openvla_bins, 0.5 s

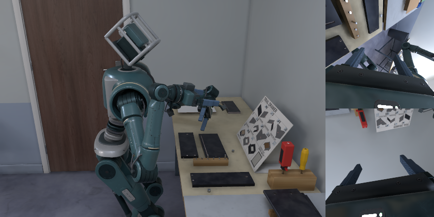R 174 -42 1118, 90 8 42, -36 -38 85, 110. L 201 79 1488, -33 81 -48, -21 -56 -80, 84. Base. Camera 829, -1 -93 -36

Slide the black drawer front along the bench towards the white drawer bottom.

128 128 128 128 128 128 255 131 149 124 173 78 152 195 128 128 128
